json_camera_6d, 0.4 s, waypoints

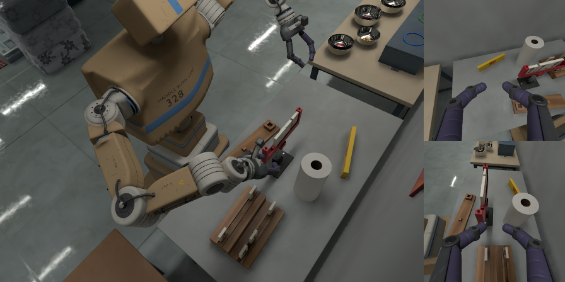R 169 61 882, 55 -8 83, 75 49 -45, 28, tips 0 -22 146, 0 22 146. L 330 -284 1018, 50 83 24, -79 55 -27, 28, tips 0 23 146, 0 -22 146. Base. Camera 1706, -10 -55 -83
{"right": {"position": [0.169, 0.061, 0.882], "rotation": [0.370, -0.869, -0.330, 0.749, 0.489, -0.448], "gripper": 0.028, "thumb": [0.000, -0.022, 0.146], "index": [0.000, 0.022, 0.146]}, "left": {"position": [0.330, -0.284, 1.018], "rotation": [0.359, 0.058, -0.932, -0.789, 0.552, -0.270], "gripper": 0.028, "thumb": [0.000, 0.023, 0.146], "index": [0.000, -0.022, 0.146]}, "base": [0.000, 0.000, 0.000]}

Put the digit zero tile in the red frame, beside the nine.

{"right": {"position": [0.166, 0.211, 0.916], "rotation": [0.324, -0.868, -0.375, 0.782, 0.469, -0.410], "gripper": 0.028, "thumb": [0.000, -0.023, 0.146], "index": [0.000, 0.022, 0.146]}, "left": {"position": [0.330, -0.284, 1.018], "rotation": [0.360, 0.058, -0.931, -0.789, 0.552, -0.270], "gripper": 0.028, "thumb": [0.000, 0.023, 0.146], "index": [0.000, -0.022, 0.147]}, "base": [0.000, 0.000, 0.000]}
